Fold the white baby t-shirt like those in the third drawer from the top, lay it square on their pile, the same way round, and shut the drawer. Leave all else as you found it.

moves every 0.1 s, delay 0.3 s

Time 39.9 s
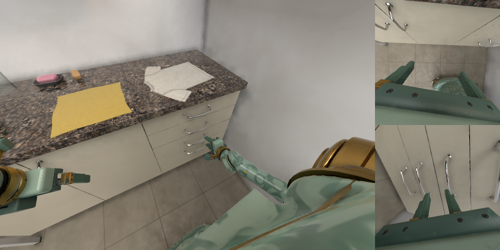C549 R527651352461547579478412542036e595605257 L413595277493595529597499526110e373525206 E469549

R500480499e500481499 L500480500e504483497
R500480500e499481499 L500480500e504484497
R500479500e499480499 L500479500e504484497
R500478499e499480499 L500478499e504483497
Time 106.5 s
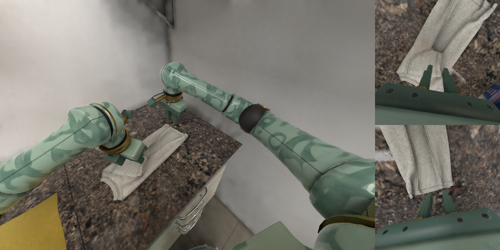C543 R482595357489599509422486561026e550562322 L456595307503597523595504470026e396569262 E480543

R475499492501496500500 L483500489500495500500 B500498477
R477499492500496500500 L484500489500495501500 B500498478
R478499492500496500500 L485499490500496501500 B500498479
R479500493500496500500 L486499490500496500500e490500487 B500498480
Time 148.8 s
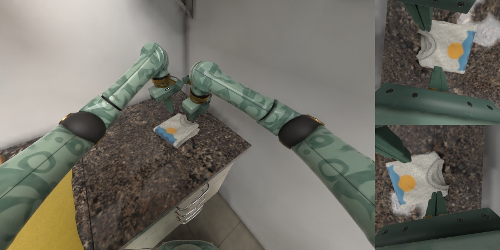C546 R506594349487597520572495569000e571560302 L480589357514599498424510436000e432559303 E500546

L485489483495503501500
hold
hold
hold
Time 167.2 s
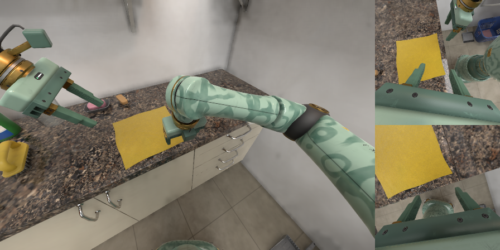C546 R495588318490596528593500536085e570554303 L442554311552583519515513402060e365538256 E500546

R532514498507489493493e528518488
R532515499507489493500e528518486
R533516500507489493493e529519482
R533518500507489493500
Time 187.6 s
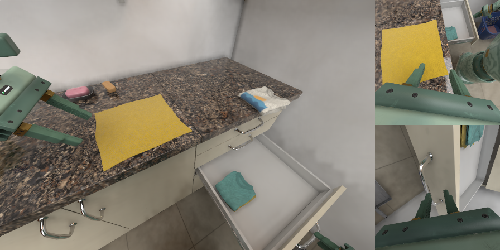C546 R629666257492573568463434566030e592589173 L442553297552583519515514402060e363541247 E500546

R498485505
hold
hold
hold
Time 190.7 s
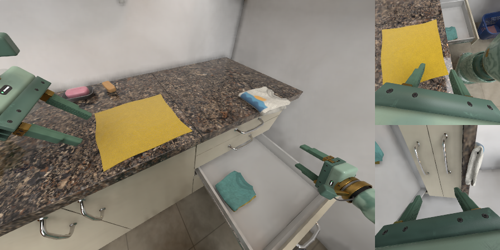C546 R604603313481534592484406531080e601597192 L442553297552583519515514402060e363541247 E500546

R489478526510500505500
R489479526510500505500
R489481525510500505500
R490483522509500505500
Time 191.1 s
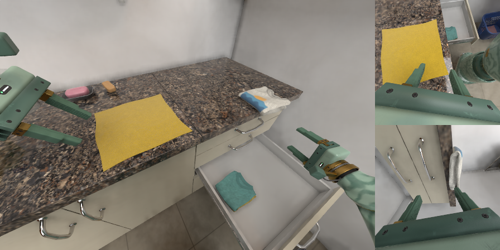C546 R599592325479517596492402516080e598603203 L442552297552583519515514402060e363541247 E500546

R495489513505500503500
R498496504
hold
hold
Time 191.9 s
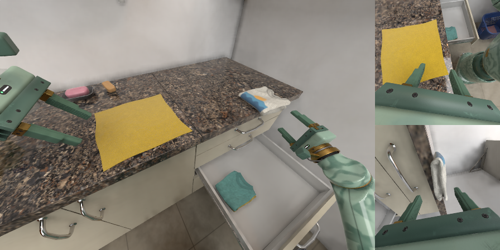C546 R594583337478501598500400501080e594609216 L442552297552583519515514402060e363541247 E500546

R494496524
R495498518
R498500509
R499500503
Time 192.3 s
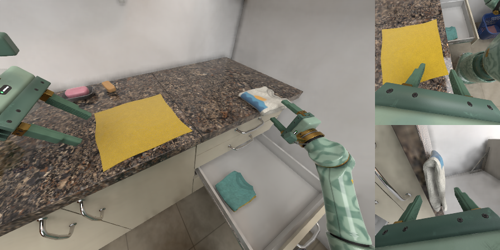C546 R592581351478500598500400500080e593609230 L442552297552583519515514402060e363541247 E500546

hold
R500499499
hold
hold
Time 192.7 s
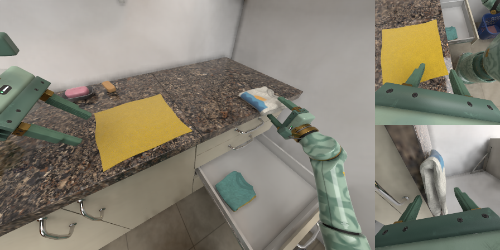C546 R591581355478500598500400500080e592609235 L442552297552583519515514402060e363541247 E500546

hold
R501499499
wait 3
R499499502
R498499504
R498499505
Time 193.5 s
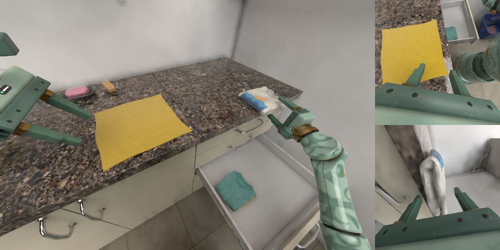C546 R591581355478500598500400500080e592609235 L442552297552583519515514402060e363541247 E500546

R498499504
hold
hold
R500500500
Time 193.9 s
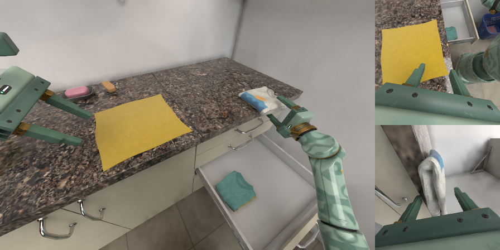C546 R590580356479500598500400500080e592609236 L442552297552583519515514402060e363541247 E500546

hold
R500499500500500500493
hold
R500499499500500500493
R500500499500500500493
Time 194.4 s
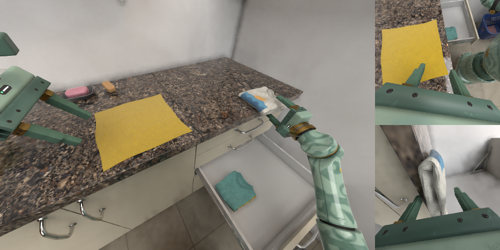C546 R590581357479500598500400500080e591609237 L442552297552583519515514402060e363541247 E500546

R500500499500500500493
R500499500500500500493
R500499500500500500493
R500499500500500500493
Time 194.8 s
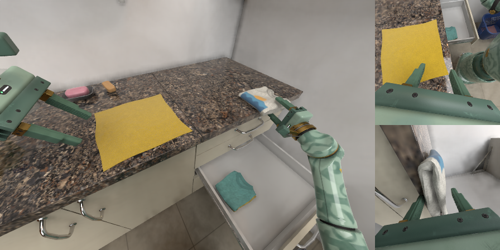C546 R590581357479500598500400500062e592609237 L442552297552583519515514402060e363541247 E500546

R500500499500500500493
R500499499500500500493
R500499499500500500493
R500499500500500500493
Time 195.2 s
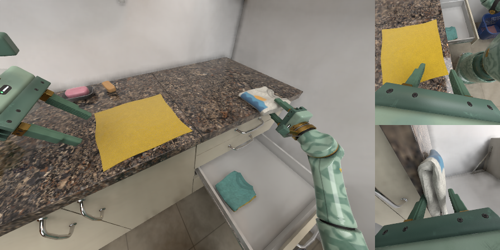C546 R590581357479500598500400500048e591609237 L442552297552583519515514402060e363541247 E500546

R500500500500500500493
R500500500500500500493
R500499499501500500493
R500499499501500500493
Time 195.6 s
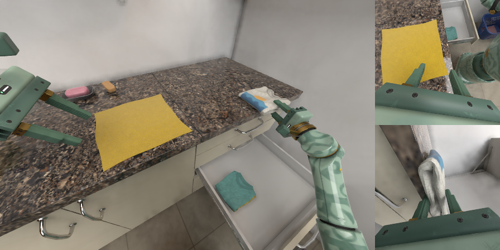C546 R590581357479500598500400500034e592609237 L442552297552583519515514402060e363541247 E500546

R500500499500500500493
R500500500500500500493
R500499500500500500493
R500499500500500500493
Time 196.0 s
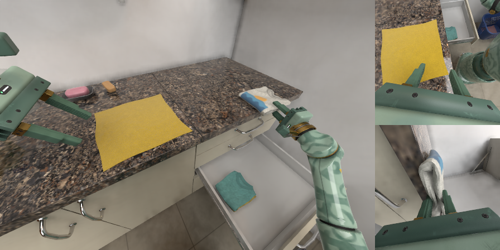C546 R590580357479499598500400499021e591609237 L442552297552583519515514402060e363541247 E500546

R500499499500500500494
R500500499
R500500499500500500496
hold
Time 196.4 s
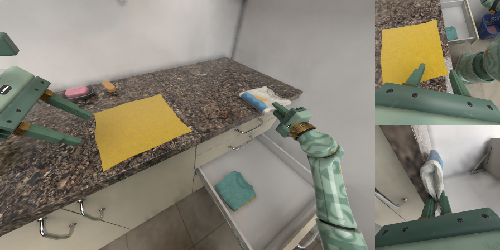C546 R590580357479500598500400500011e591609237 L442552297552583519515514402060e363541247 E500546

R500500500500500500496
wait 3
R501495498
R502491496
R503488494
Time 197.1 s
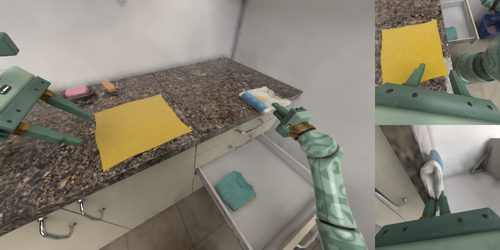C546 R590581357479499598500400499010e591609237 L442552297552583519515514402060e363541247 E500546

R503488494e507496498
R502488494
R502488493
R502488492
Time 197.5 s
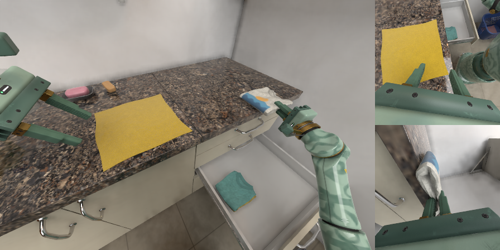C546 R591577355479500598500400500010e592609237 L442552297552583519515514402060e363541247 E500546

R503488492
R503487491
R503488490
R503489489
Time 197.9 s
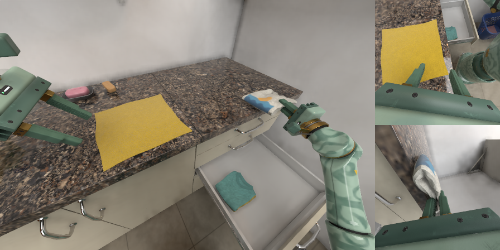C546 R592573353479500598500400500010e594608236 L442553297552583519515514402060e363541247 E500546

R504489488
R504489487
R504490487
R503490486
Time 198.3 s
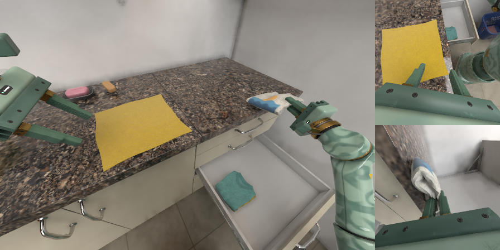C546 R593568348478500598500400500010e596607234 L442553297552583519515514402060e363541247 E500546

R503491486
R503493485
R503493485
R502495485
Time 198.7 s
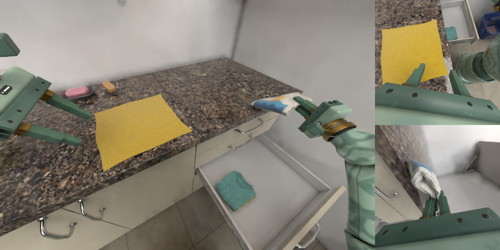C546 R594564343478500598500400500010e598606231 L442553297552583519515514402060e363541247 E500546

R502496485
R501497485
R499498486
R499500486
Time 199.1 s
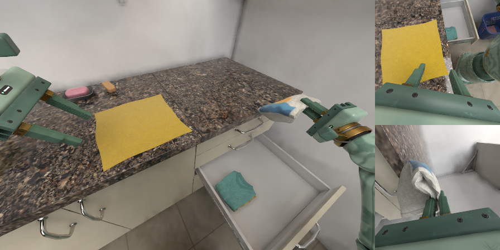C546 R595562337478500598500400500010e599606226 L442553297552583519515514402060e363541247 E500546

R499501486
R499501487
R498501488
R498502488
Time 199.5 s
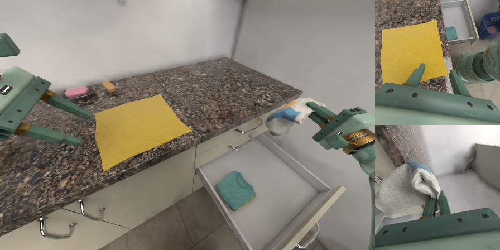C546 R595561330478500598500400500010e599606221 L442553297552583519515514402060e363541247 E500546

R497502489
R499501493
hold
hold
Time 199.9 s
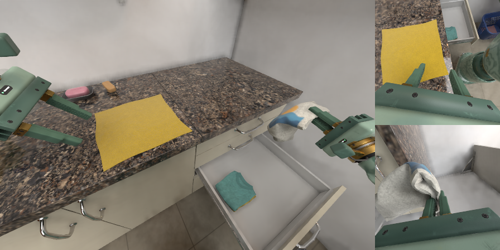C546 R594562325478500598500400500010e597607216 L442553297552583519515514402060e363541247 E500546

hold
hold
hold
R499499500
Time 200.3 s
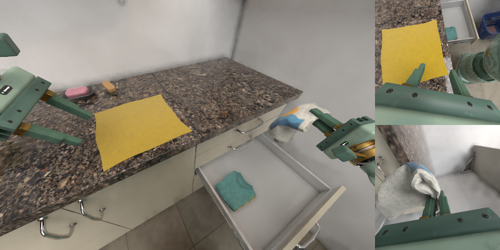C546 R594562324478500598500400500010e596607214 L442553297552583519515514402060e363541247 E500546

hold
hold
hold
hold
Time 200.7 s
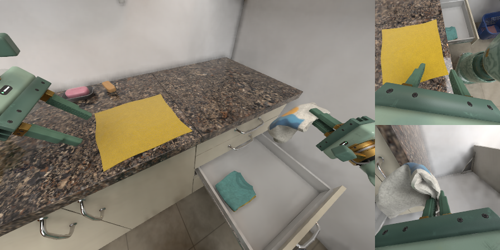C546 R594562325478500598500400500010e596607214 L442553297552583519515514402060e363541247 E500546

hold
hold
hold
hold
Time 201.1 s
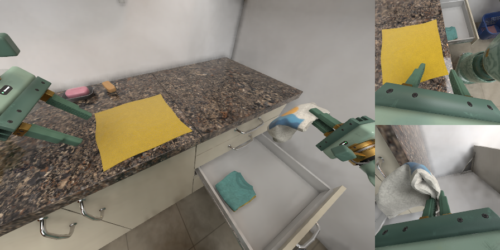C546 R594562325478500598500400500010e596607214 L442553297552583519515514402060e363541247 E500546

hold
hold
hold
hold
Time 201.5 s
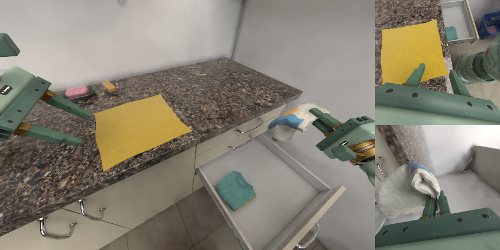C546 R594562325478500598500400500010e596607214 L442553297552583519515514402060e363541247 E500546

hold
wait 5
R495502499497500499500
R491504498495501497500
R489504498494501496500e509495499
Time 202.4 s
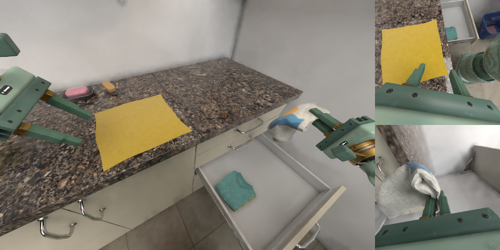C546 R594562325478500598500400500010e596607214 L442553297552583519515514402060e363541247 E500546

R489505497493500496500e512494500
R488506497492500496500e511494502
R487506497492500496500
R487506496492500496500
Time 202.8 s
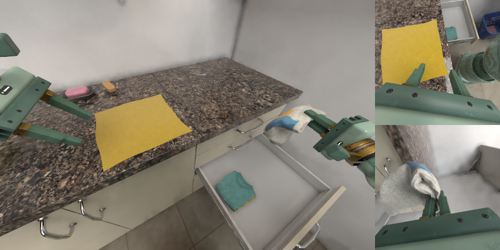C546 R590564324479508597496400507010e598606214 L442553297552583519515514402060e363541247 E500546

R490506497493500496500
R494503499
hold
hold
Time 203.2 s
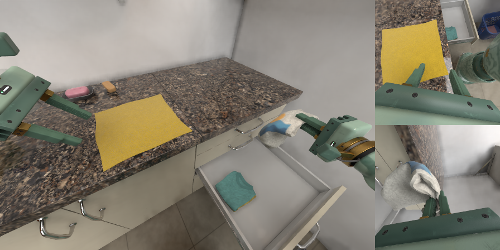C546 R585567323480520596490402519009e602604215 L442553297552583519515514402060e363541247 E500546

hold
hold
hold
hold
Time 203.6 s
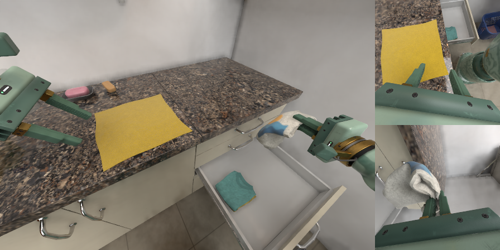C546 R584568323480523595489403521009e604603216 L442553297552583519515514402060e363541247 E500546

hold
hold
hold
hold
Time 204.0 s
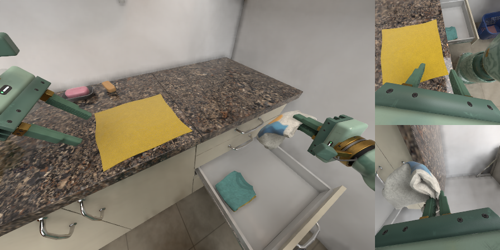C546 R584568323480523595489403521009e604603216 L442553297552583519515514402060e363541247 E500546

hold
hold
hold
hold
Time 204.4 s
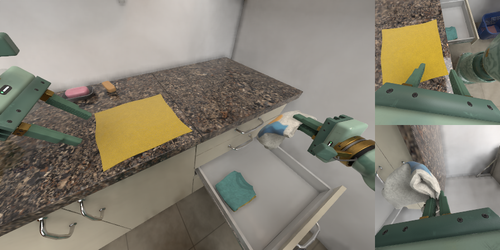C546 R584568323480523595489403521009e604603216 L442553297552583519515514402060e363541247 E500546

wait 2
R503507499
R506514499501501501500
R508519498502502501500
R508520498502502501500
R508521498502502501500
R509521498502502501500
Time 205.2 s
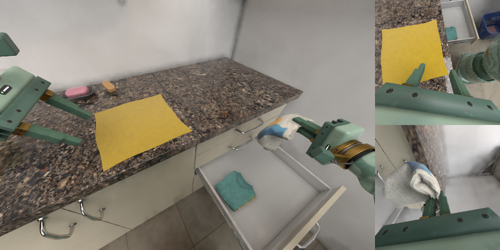C546 R585572322481521596490402520009e601604213 L442553297552583519515514402060e363541247 E500546

R509523498503502501500
R509523498503502501500
R509523498503502501500
R509523499504502502500e492499487
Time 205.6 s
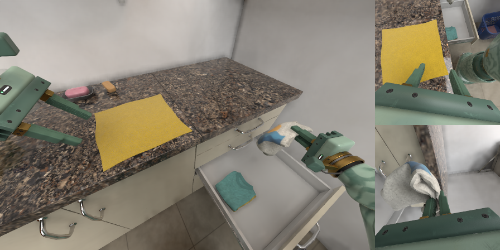C546 R589581322483518597492402517009e594607206 L442553297552583519515514402060e363541247 E500546

R508522499504502502500e494498488
R508521499504503501500e496498490
R508520499504503501500e499498492
R508520500503502502500e502497493
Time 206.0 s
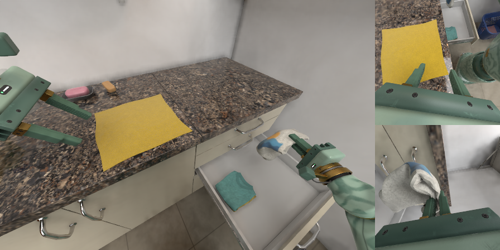C546 R593590322486512598495401511009e589607200 L442553297552583519515514402060e363541247 E500546

R508519500503502502500e505495495
R507515499503502501500e506495496
R504510499e504497497
Re502499499
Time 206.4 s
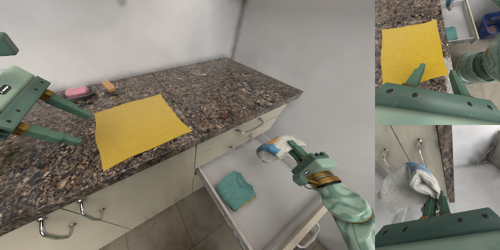C546 R596599322489507599498400506009e589606196 L442552297552583519515514402060e363541247 E500546

hold
hold
hold
hold
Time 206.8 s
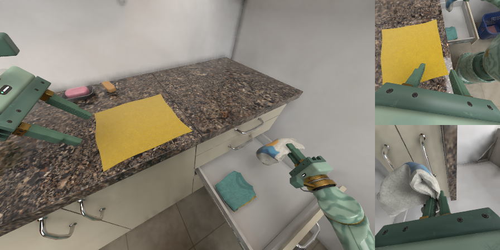C546 R598603322490505599498400505009e590605195 L442553297552583519515514402060e363541247 E500546

hold
hold
R500499500501500500500
hold
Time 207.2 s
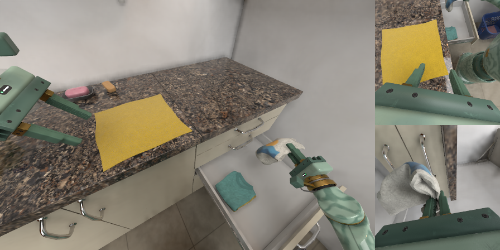C546 R598603321490505599498400505009e590605195 L442552297552583519515514402060e363541247 E500546

hold
hold
hold
hold
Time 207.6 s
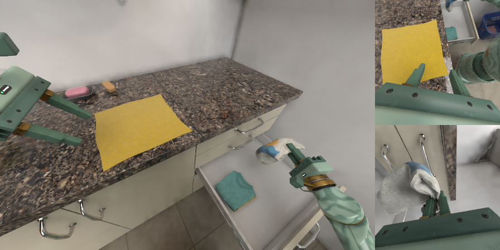C546 R598603322490504599498400504009e591605195 L442552297552583519515514402060e363541247 E500546

hold
hold
hold
hold
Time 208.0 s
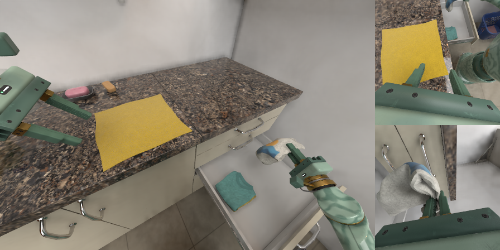C546 R598603322490504599498400504009e591605195 L442552297552583519515514402060e363541247 E500546

hold
hold
hold
hold
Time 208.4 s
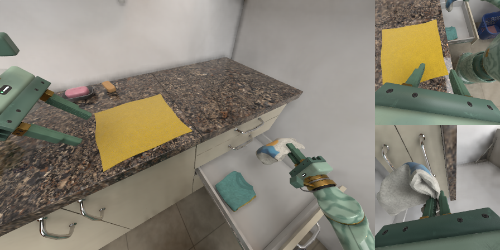C546 R598603322490504599498400504009e591605195 L442552297552583519515514402060e363541247 E500546

hold
R506495500503503498500
R511490500505506496500
R514487500506507495500
R513487500507507495500
R513487499507507495500
R513487498507507495500
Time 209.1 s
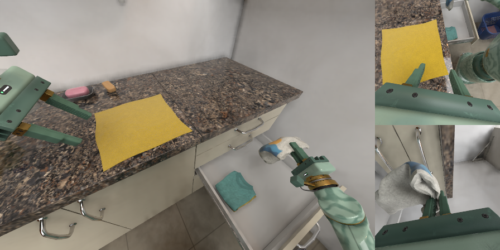C546 R601600322496500600495400500009e590605195 L442552297552583519515514402060e363541247 E500546

R513486498507507495500
R512486498507508494500e517490498
R511486497507507494500e518489498
R511485496507507495500e513492498
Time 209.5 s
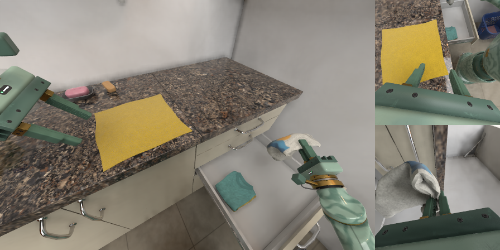C546 R607595321505490599487401491009e590605195 L442553297552583519515514402060e363541247 E500546

R511485495507507495500
R509488495505507495500
R501499496500504498500
R493510497495501502500e483508497
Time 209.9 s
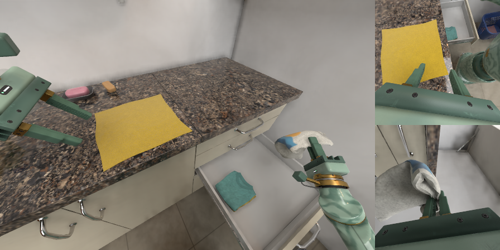C546 R612589320515480597478404484009e596601195 L442553297552583519515514402060e363541247 E500546

R488515498492499503500e507493493
R486517498490498503500e529479492
R486518498490498503500
R486519497490499504500
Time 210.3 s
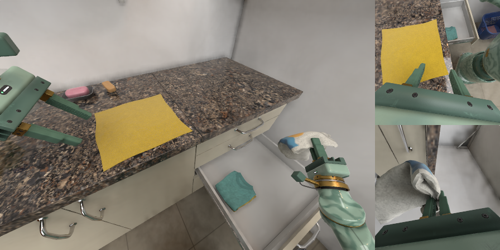C546 R611590319519482597476404487009e592603194 L442553297552583519515514402060e363541247 E500546

R486518497490499504500
R486518497489499504500
R486518497490498504500
R485517496490498504500
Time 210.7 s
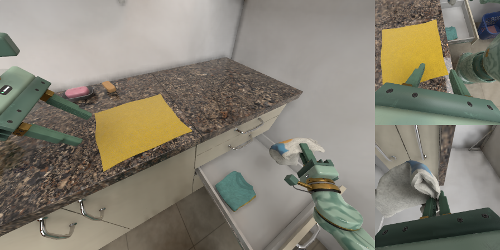C546 R605599318518497598481402501009e602596192 L442553297552583519515514402060e363541247 E500546

R484516496490499503500
R484516496490499503500
R484516497490499504500
R483516496490498504500
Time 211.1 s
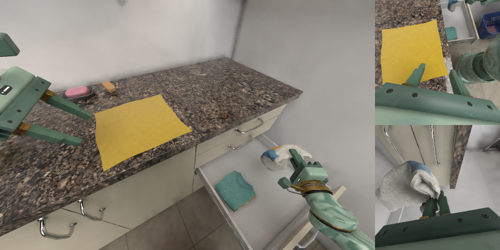C546 R599606316515513598486402515009e610590193 L442553297552583519515514402060e363541247 E500546

R482515495490498504497
R481515495490498503497
R480514495491496501500e510495513
R480513495492494499497e511493512
